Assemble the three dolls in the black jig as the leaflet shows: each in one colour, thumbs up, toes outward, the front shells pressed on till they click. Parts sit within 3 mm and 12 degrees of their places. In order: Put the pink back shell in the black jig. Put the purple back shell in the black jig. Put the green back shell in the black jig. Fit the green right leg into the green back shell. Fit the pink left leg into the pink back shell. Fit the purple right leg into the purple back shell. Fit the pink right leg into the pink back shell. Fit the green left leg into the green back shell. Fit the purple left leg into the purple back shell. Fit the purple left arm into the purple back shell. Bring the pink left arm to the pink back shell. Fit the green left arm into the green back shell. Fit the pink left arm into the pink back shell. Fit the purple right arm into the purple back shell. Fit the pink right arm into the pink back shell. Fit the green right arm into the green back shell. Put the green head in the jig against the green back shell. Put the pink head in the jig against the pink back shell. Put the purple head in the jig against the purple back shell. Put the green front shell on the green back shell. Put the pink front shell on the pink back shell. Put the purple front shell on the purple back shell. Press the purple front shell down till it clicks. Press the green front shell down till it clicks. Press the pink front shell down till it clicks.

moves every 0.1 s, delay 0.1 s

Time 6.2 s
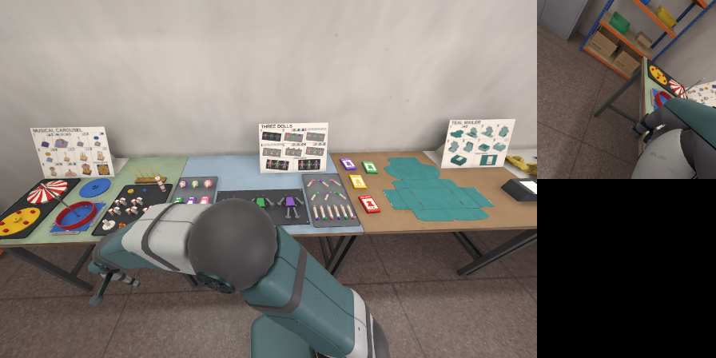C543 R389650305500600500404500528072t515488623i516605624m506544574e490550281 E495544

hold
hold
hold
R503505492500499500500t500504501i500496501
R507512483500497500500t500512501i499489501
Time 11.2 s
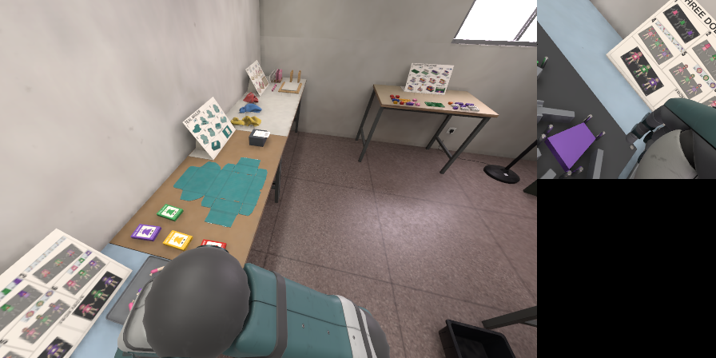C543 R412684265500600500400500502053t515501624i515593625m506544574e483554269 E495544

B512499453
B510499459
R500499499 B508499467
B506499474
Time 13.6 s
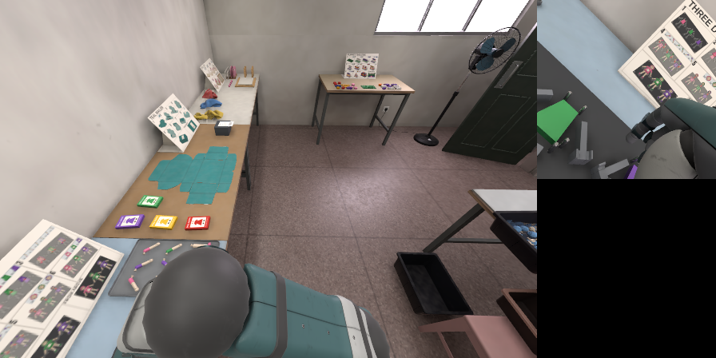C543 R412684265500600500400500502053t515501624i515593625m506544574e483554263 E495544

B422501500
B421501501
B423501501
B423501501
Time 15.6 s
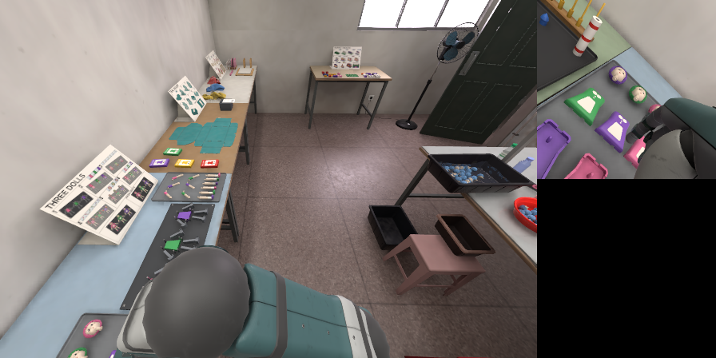C543 R412684265500600500400500502053t515501624i515593625m506544574e483554268 E495544

hold
hold
hold
E511504
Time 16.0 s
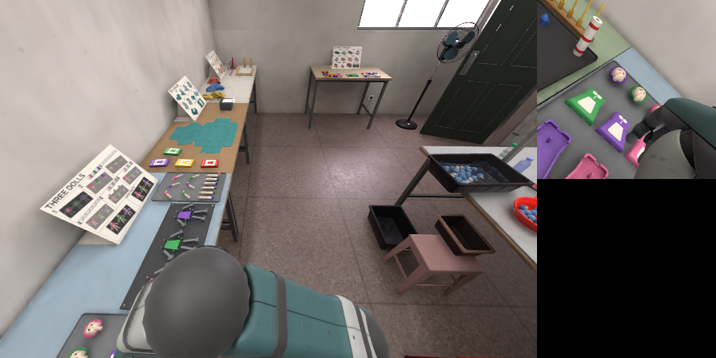C543 R412684265500600500400500502053t515501624i515593625m506544574e483554267 E495544

E535513
E568526
E602539
E628549
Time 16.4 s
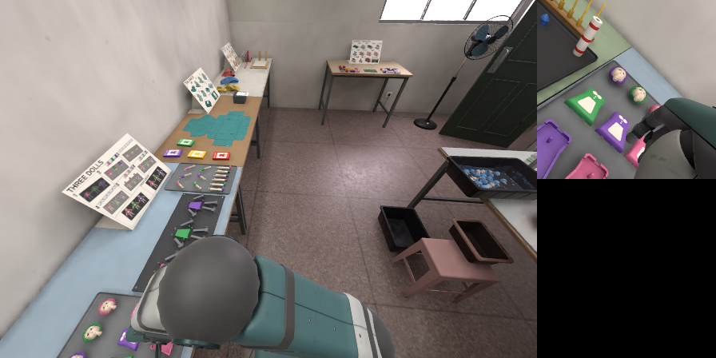C546 R418683279500600500401500517053t515501624i515593625m506544574e488553270 E504547

E643555
E642555
E628549
E600538
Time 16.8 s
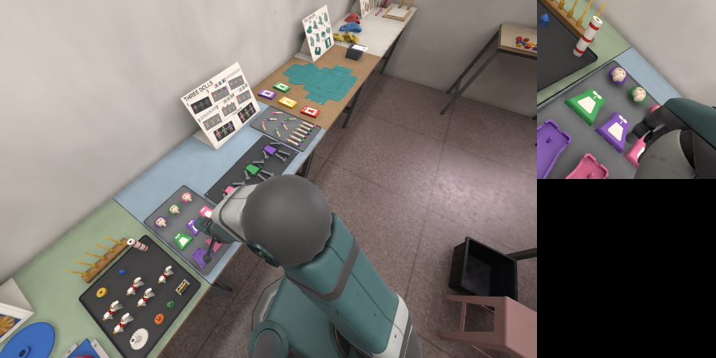C557 R450680315500600500422500562053t515501624i515593625m506544574e508550274 E533558

E563524
hold
hold
hold
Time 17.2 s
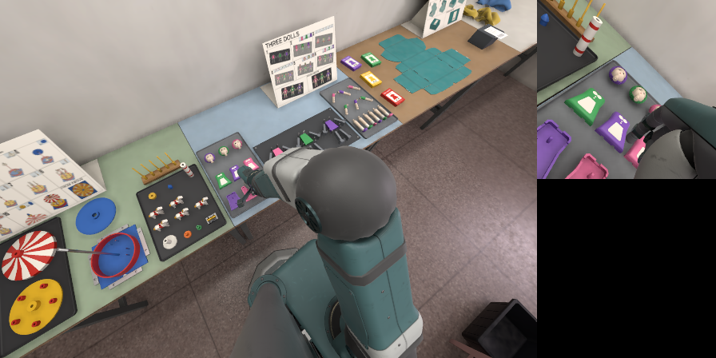C565 R480678330500600500448500585053t515501624i515593625m506544574e520548271 E553566

hold
hold
hold
R500508498
R500517496
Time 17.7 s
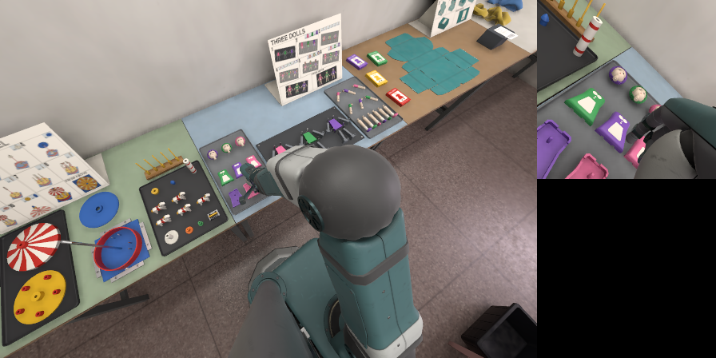C565 R481679330500600500448500586053t515501624i515593625m506544574e520549272 E553566

R499525495
R499528496
R500528498500500500500
R500523499
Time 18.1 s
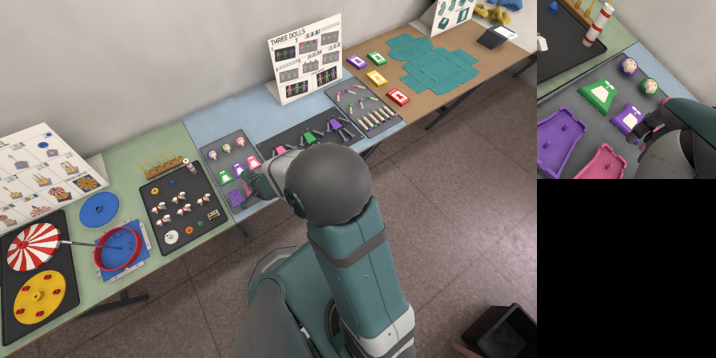C565 R480690329500600500448500585053t515501624i515593625m506544574e516556277 E553566

R500516499
R500510499
hold
R500501500
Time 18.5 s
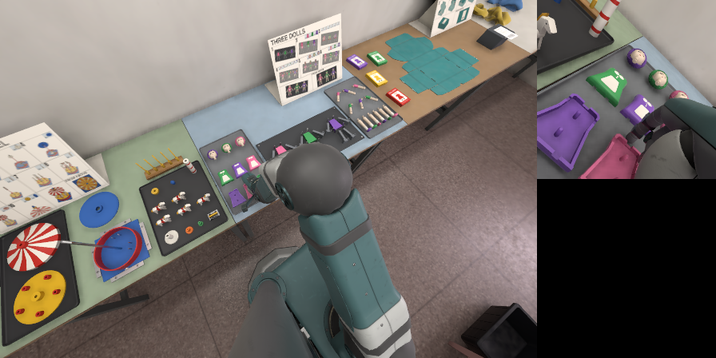C565 R480695328500600500448500585053t515501624i515593625m506544574e515560280 E553566

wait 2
Rt500505500i500495500
hold
Ri500495500
Rt500504500i500495500
Rt500504500i500495500
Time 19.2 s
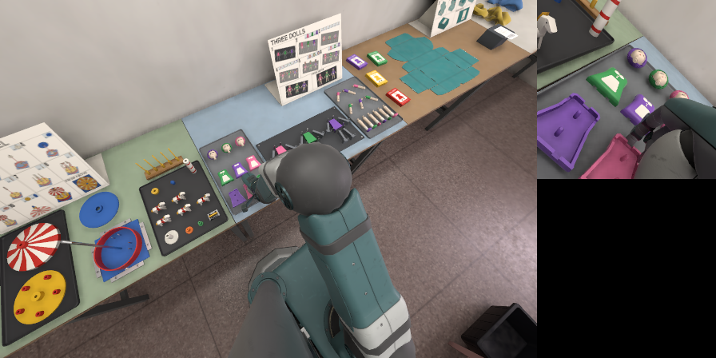C565 R480695328500600500448500585044t515506624i515587625m506544574e515560280 E553566

Rt500501500i500499500
Rt500504500i500496500
Rt500510500i500490500m500500497
Rt501514500i501486500
Rm500500497
Rt501514499i501486499m500500497
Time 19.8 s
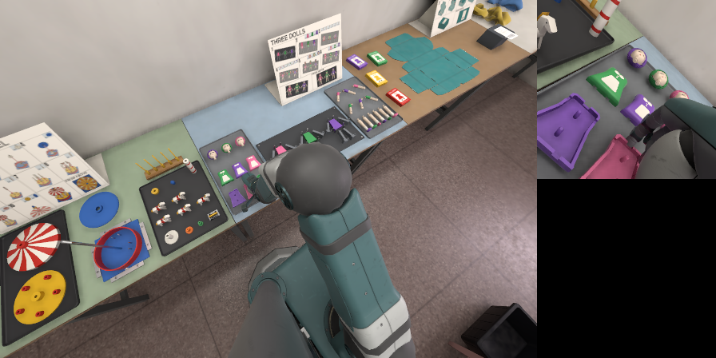C565 R480695328500600500448500585042t515507625i515585626m506544571e515560280 E553566

Rm501500497
R500498500m501500497
R500495500m500500497
R500487500
R499477500m500500497
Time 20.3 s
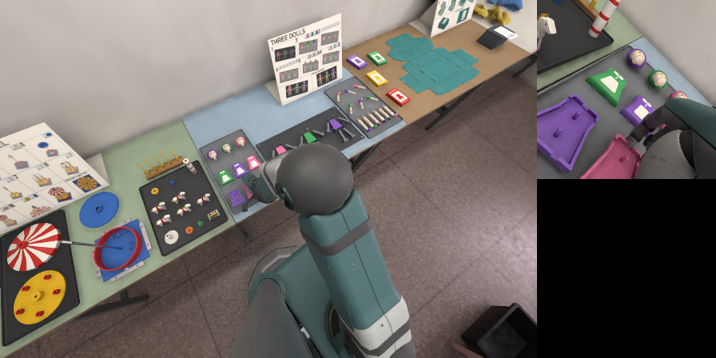C565 R480694328500600500448500585042t515507624i515585625m506544567e515558279 E553566

R494469504
R485467510500499500500m500500497
R474469518500497500500
R464473524500496500500
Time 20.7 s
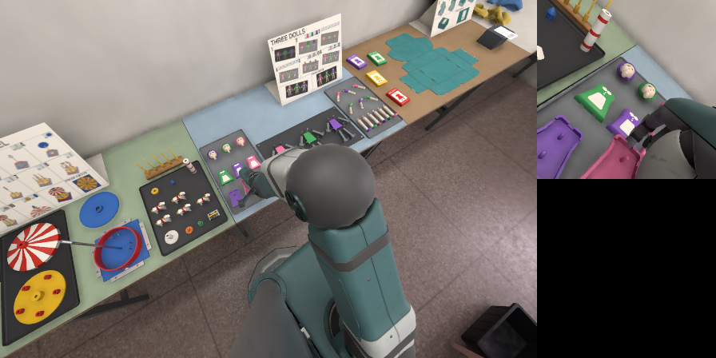C565 R476682331499600500447500585042t515507624i515585625m506544564e517551273 E553566

R463479523500496500500
R470485517
R482491509m500501500
R492496503500499500500
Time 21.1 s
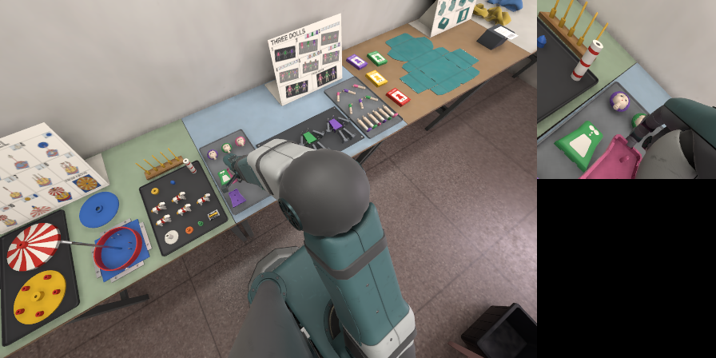C565 R463674339500600500443500582042t515507624i515585625m506544563e515553273 E553566

hold
hold
hold
B503500499
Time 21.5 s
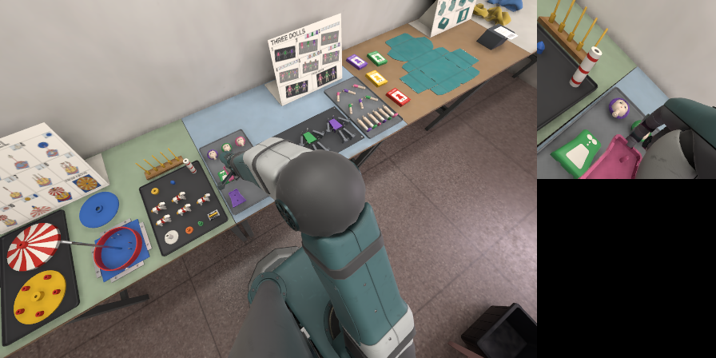C565 R462673340500600500443500582043t515507624i515585625m506545563e514553273 E553566

B513500496
B527500492
B542500488
B553499485
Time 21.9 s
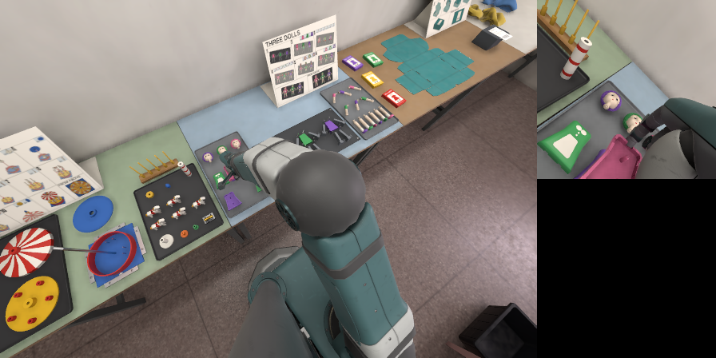C565 R462673340500600500443500582043t515507624i515585625m506545563e515553273 E553566

B560499483
B563499482
B563499483
B559499484
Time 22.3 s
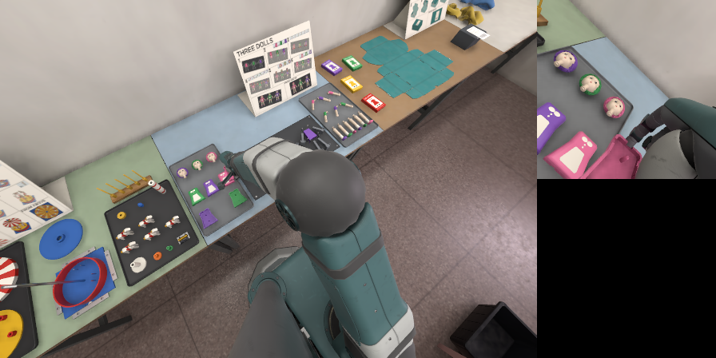C565 R462673340500600500443500582043t515507624i515585625m506545563e514553272 E553566

B551499486
B539500489
B525500493
hold
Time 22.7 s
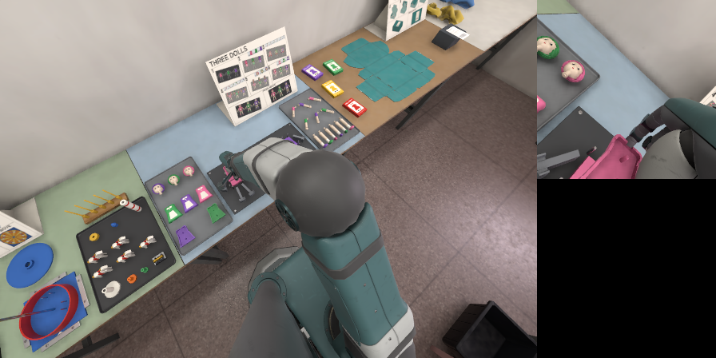C565 R462673339500600500443500582043t515507624i515585625m506545563e514553272 E553566

hold
hold
hold
hold
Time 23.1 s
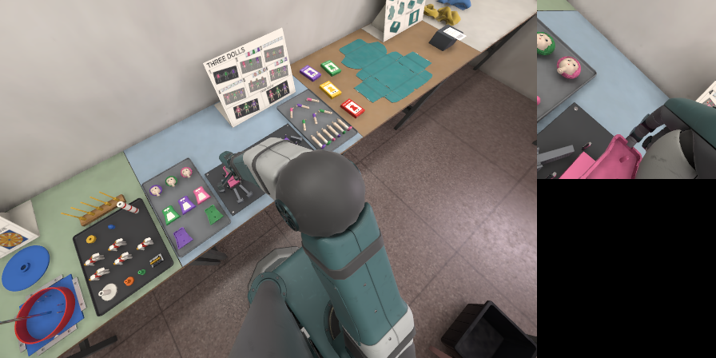C565 R462673340500600500443500582043t515507624i515585625m506545563e514553273 E553566

hold
hold
hold
R500501500
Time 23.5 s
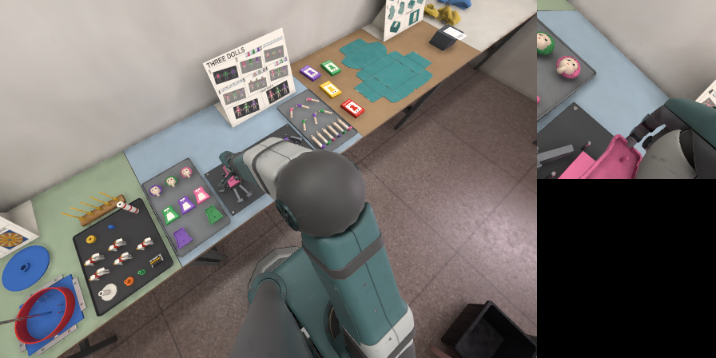C565 R462673340500600500443500582043t515507624i515585625m506545563e514553273 E553566

R495508500501499500500
R491516500501498500500
R490525500501497500500t499515499
R491528500501498500500
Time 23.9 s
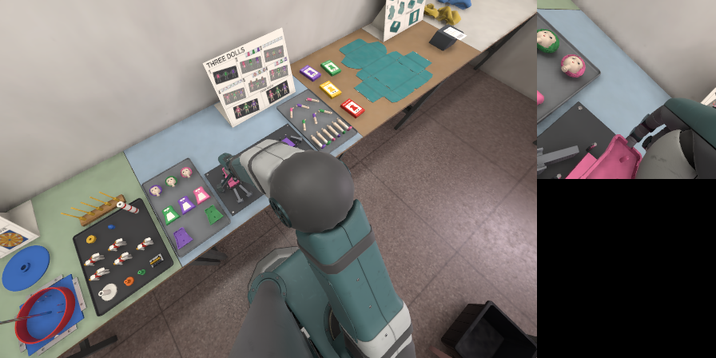C565 R459679340500600501441499581043t515507624i515585625m506545563e511557275 E553566

R495524499
R498516500t501514499
R500508500
hold
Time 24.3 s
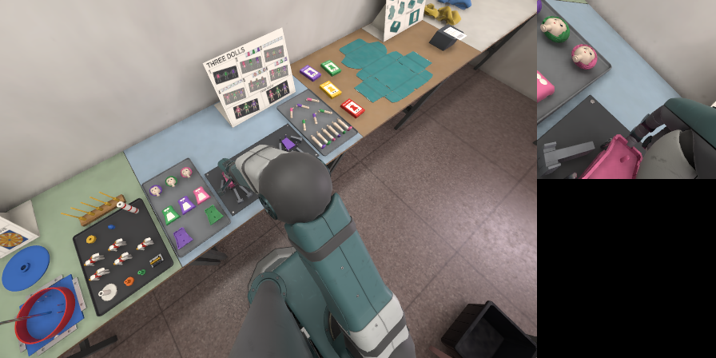C565 R458687340500600501440499580043t514507624i515585625m506545563e508562278 E553566

hold
hold
R500502499
R500504499
R500507500
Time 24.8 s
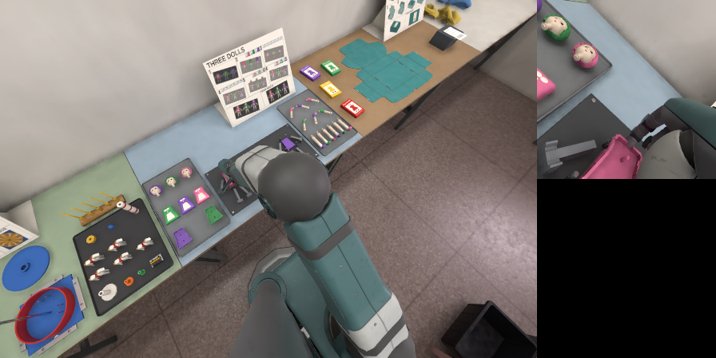C565 R458688340500600501440499580043t514507624i515585625m506545563e508563278 E553566

R500509500
R501508500
R500505500
hold
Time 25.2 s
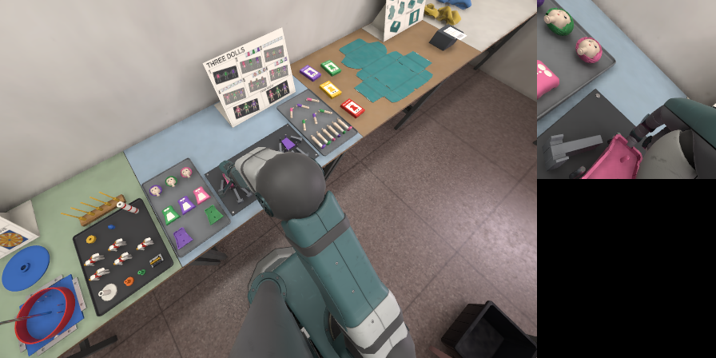C565 R458691340500600501440499580043t514507624i515585625m506545563e508565279 E553566

Rt502514500
hold
hold
Rt500507500i500493500
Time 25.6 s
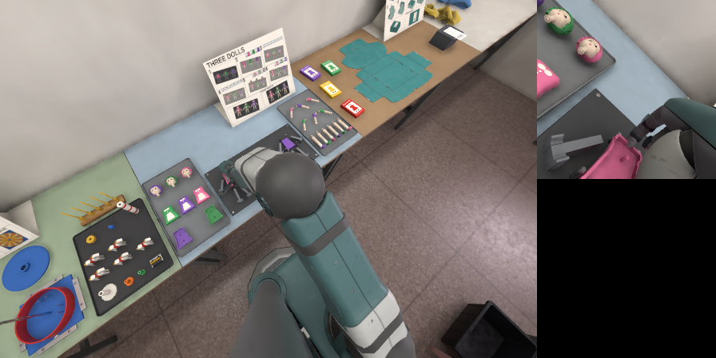C565 R458691340500600501440499580043t515507624i515585625m506545563e507565279 E553566

Rt499500500i500501500
Rt499498500i500502500
Rt499496500i500504500
Rt500495500i500506500m500499503
Rm500500506
Rt501498500m500500506
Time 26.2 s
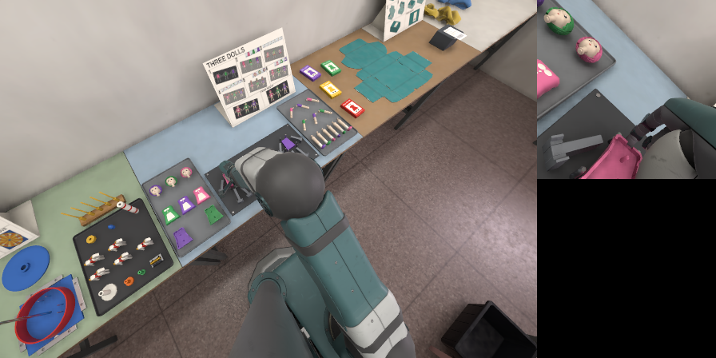C565 R458691340500600501440499580050t514502624i515591625m506544565e507565279 E553566

Rt501500500m500500506
R500498499m500499505
R500494499m500499504
R501487500
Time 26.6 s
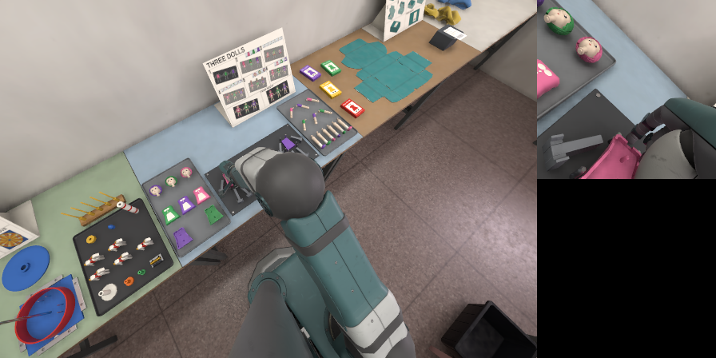C565 R458690340500600501440499580051t515502624i515592625m506544572e508564279 E553566

R501477500
R508473496499501500500m500500501
R518474490499502500500i500499500
R531482484499504500500
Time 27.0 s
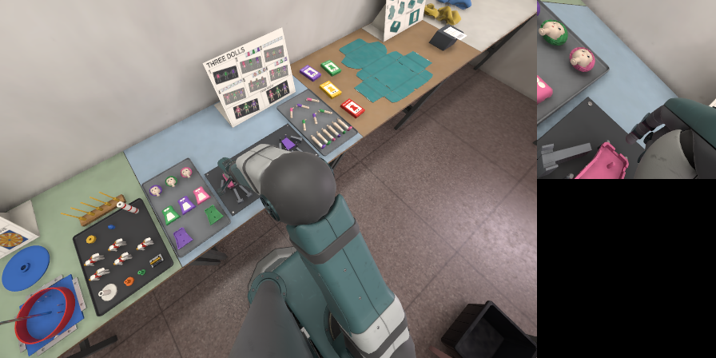C565 R460681339500600501441499581051t515502624i515592625m506543574e512556275 E553566

R541490478499505500500
R541496477499505499500
R532499481499503499500
R519500489499502499500
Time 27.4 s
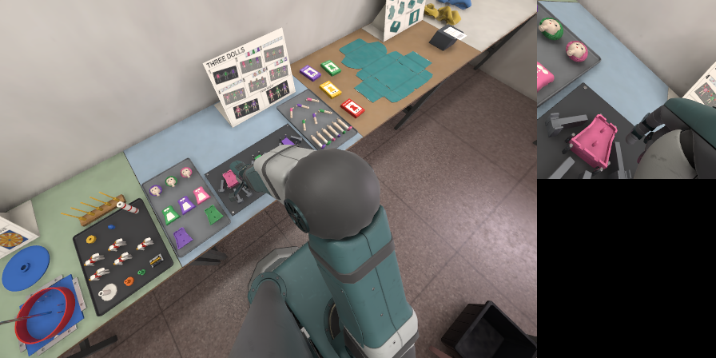C565 R475678330500600500446500584051t515502624i515592625m506543574e519549271 E553566

R509500495
hold
R501500500500500500500
hold
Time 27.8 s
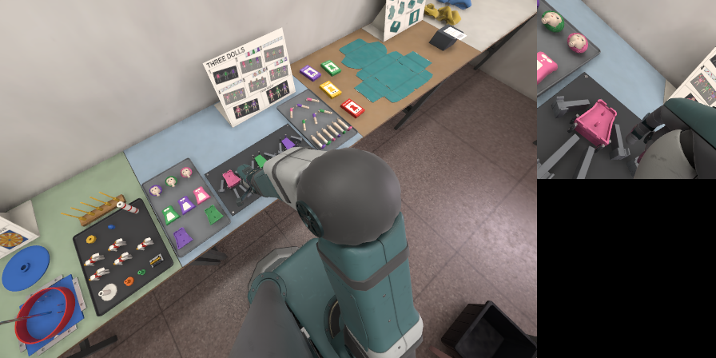C565 R478678328500600499447501585051t515502624i515592625m506543574e520548270 E553566

hold
B497500500
B489500502
B476500504
B463500508
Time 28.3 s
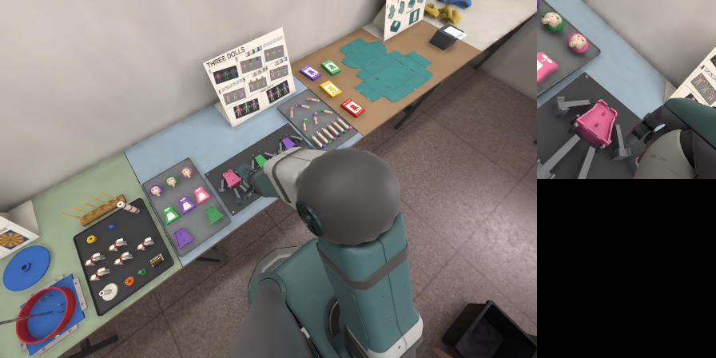C565 R478678328500600499447501585051t515502624i515592625m506543574e517548269 E553566

B452499511
B443499512
B436499511
B433499511
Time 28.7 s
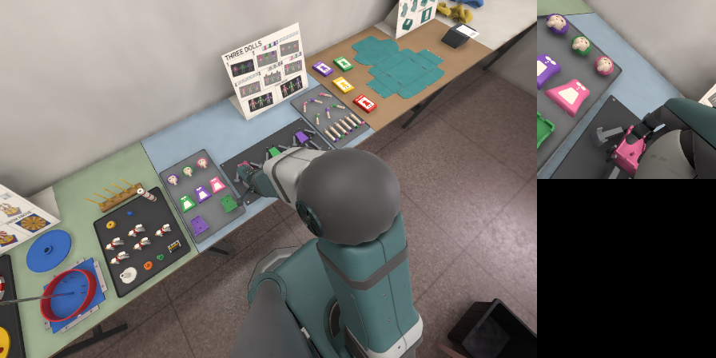C565 R478678328500600499447501585051t515502624i515592625m506543574e516548268 E553566

B432499512
B434499511
B437499510
B445499509
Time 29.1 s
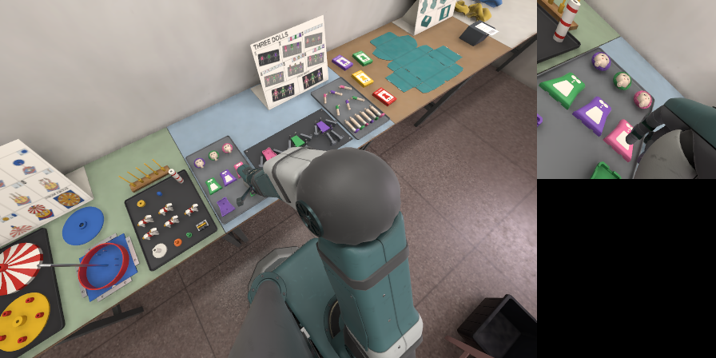C565 R478678328500600499447501585051t515502624i515592625m506543574e517548268 E553566

B455499507
B466500505
B478500502
B490500501
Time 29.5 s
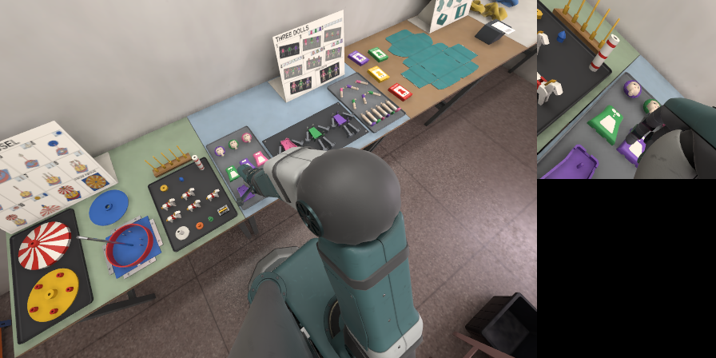C565 R479678329500600499447501585051t515502624i515592625m506543574e519548270 E553566

hold
hold
hold
hold
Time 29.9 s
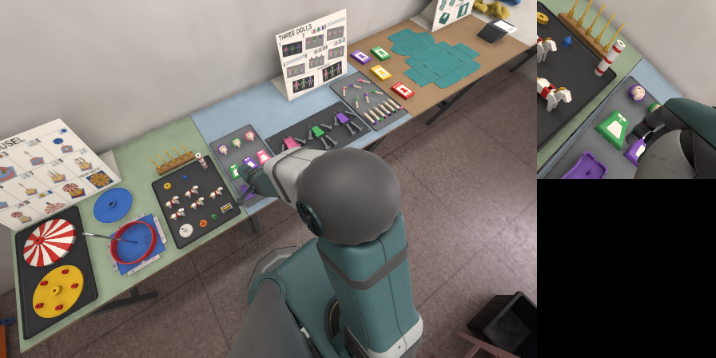C565 R478678328500600499447501585051t515502624i515592625m506543574e519548270 E553566

hold
R500501500t500499500i500501500
R499509498i500502500
R498518497
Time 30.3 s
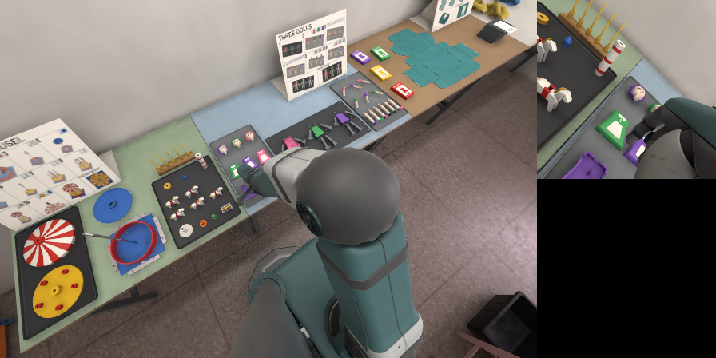C565 R478678328500600499447501585051t515501624i515592625m506543574e519549271 E553566

R498526497
R498530497501499501500
R499529497
R499524499500500500500
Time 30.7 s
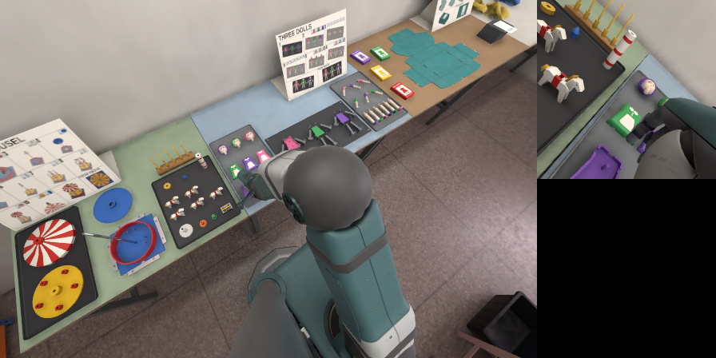C565 R477689327499600500446500584052t515501624i515593625m506543574e515556277 E553566

R500517500
R500510500
R500505499
hold
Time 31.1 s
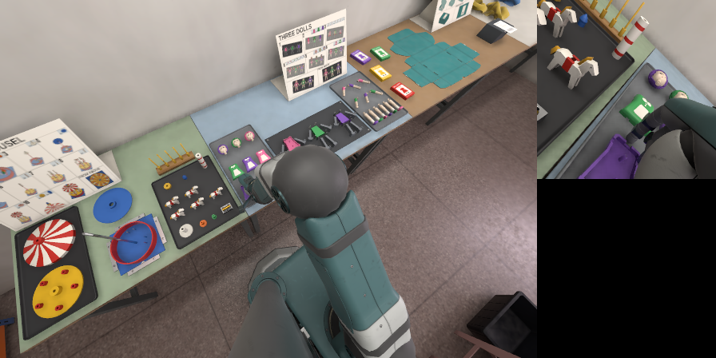C565 R477695327500600499446500584052t515501624i515593625m506543574e513560279 E553566

hold
hold
Rt500505500i500495500
hold
Rt500505500i500495500
